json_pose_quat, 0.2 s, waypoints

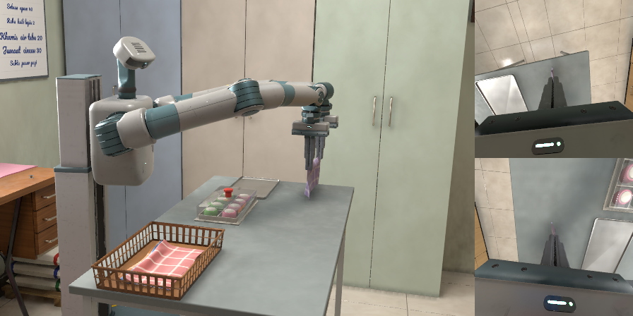R 715 40 128, 1 2 -100, -96 27 0, 2. L 772 237 128, 0 -2 -100, 96 -28 0, 2. Base. Camera 541 -1893 569, -5 98 -21, 100 5 2
{"right": {"position": [0.715, 0.040, 0.128], "rotation": [0.009, -0.602, 0.798, 0.005], "gripper": 0.002}, "left": {"position": [0.772, 0.237, 0.128], "rotation": [0.006, 0.799, 0.601, -0.007], "gripper": 0.002}, "base": [0.000, 0.000, 0.000]}

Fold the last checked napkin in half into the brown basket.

{"right": {"position": [0.713, 0.038, 0.150], "gripper": 0.004}, "left": {"position": [0.770, 0.237, 0.151], "rotation": [0.005, 0.799, 0.602, -0.007], "gripper": 0.003}, "base": [0.000, 0.000, 0.001]}
